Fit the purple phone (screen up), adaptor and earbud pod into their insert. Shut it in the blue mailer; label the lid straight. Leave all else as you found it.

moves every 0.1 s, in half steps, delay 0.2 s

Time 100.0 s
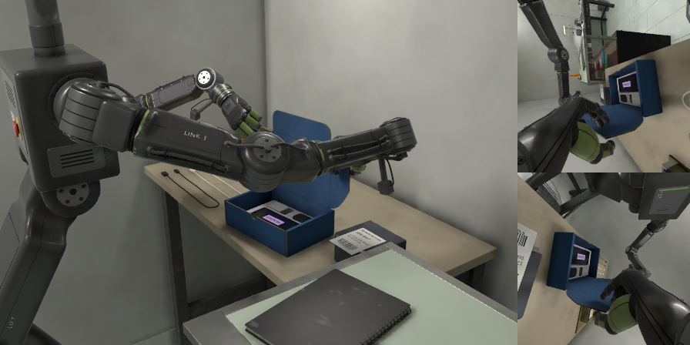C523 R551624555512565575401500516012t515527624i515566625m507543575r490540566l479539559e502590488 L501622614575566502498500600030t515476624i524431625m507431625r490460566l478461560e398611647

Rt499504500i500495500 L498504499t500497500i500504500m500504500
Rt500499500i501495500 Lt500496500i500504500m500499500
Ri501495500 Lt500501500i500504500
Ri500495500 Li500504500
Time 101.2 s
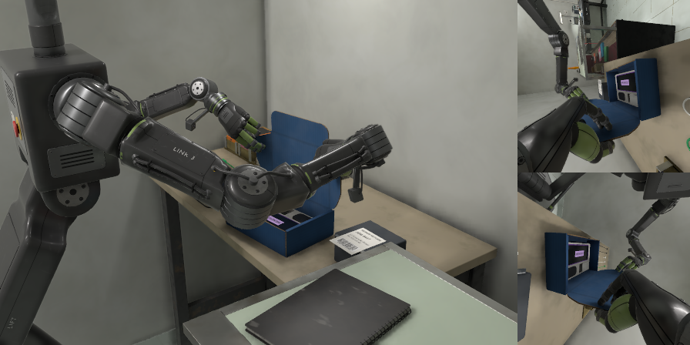C523 R545624552531564571408500540000t514534623i517551624m507543572r490540563l479539557e496598469 L500625611576564511486499599021t514475624i524446625m507433625r490460566l478461560e394615645

R470496505500536500500m500500497r500500497l500500498 L492496471500466500500t503472491i497509495m499511496r500500497l501500497
R469496507500536500500t504524491m500500497r500500497l500500498 L495498470500464500500t503473490i498509495m500512495r500500497
R465498512501534498500 L499498470501462498500t502479492i498511495m500512495r500500497l501500497
R463498517501534498500t504525490i504481490m500500497r500501497l500501498 L502496468501462498500t502483494i497512495r500500497
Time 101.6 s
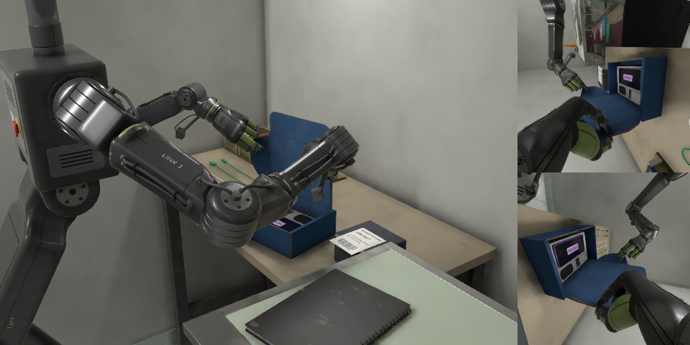C523 R540624553548564560422500563000t514535623i518547623m507543568r490540560l479539555e489600456 L498626605571564530462499592005t515464622i522450623m506438623r490460564l479461558e393620641

R462498523502532501500 L505496467500464500500t502482494i497513495m499507498r500500497l501500498
R465498527502526501500e500492494 L510496465500466500500t503480492i497513494r500500497l500500498
R470500527500518500500i504480488m500501498r500501499l500501499 L514498465501468498500t504478491i498515493m499503500l500500498
R481500516500510500500 L519498464501474498500t503477491i495515493r500499497l500500498e543508448
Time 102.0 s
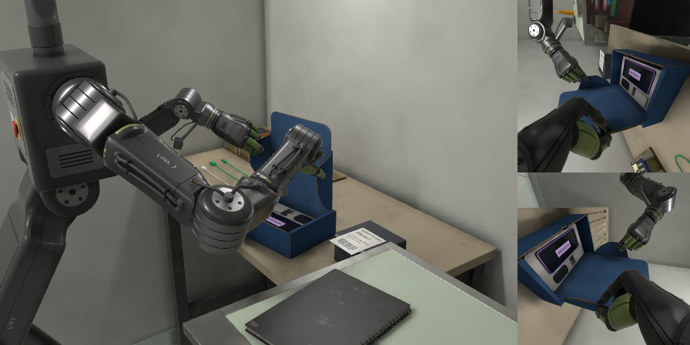C523 R535624555561563548438500579000t515536623i517548624m507543565r490541557l479540552e486599450 L498626600562564546441500580001t514464622i520451624m506445621r490460561l479461555e398628630

L519498469500480500500t502477491m500501501l500499498e543494470
Rt502522491i504479488m500501499r499501499l500501499 L512498481502488501500t501478492i494515494m500504499e529492486
Lr499499499l500499499
Li493516492m500503498l500499499
